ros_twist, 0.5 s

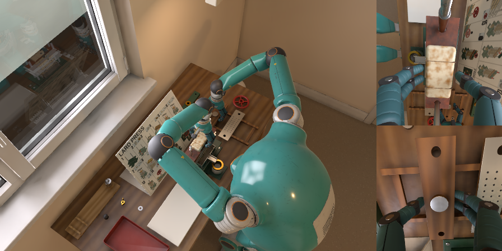R 451 -331 31, 0 0 -100, -100 -1 0, 54, tips 0 -36 145, 12 35 146, -12 35 146. L 382 -70 205, -1 7 -100, 100 2 -1, 60, tips 0 39 146, 12 -38 147, -12 -38 147. Base. Camera -7 602 1511, 31 -45 -84, -84 -55 -1

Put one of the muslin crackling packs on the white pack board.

right_twist: {linear: {x: -0.003, y: 0.000, z: 0.067}, angular: {x: 0.00, y: 0.00, z: 0.00}}
right_gripper: {position: 0.064}
right_thumb: {thumb_x: 0.000, thumb_y: -0.011, thumb_z: 0.000}
right_index: {index_x: 0.000, index_y: 0.008, index_z: 0.000}
right_middle: {middle_x: 0.000, middle_y: 0.008, middle_z: 0.000}
left_twist: {linear: {x: 0.000, y: -0.001, z: -0.001}, angular: {x: 0.00, y: 0.00, z: 0.00}}
left_gripper: {position: 0.034}
left_thumb: {thumb_x: 0.000, thumb_y: -0.014, thumb_z: 0.000}
left_index: {index_x: 0.000, index_y: 0.013, index_z: 0.000}
left_middle: {middle_x: 0.000, middle_y: 0.013, middle_z: 0.000}
cmd_vel: {linear: {x: 0.000, y: 0.000}, angular: {z: 0.000}}
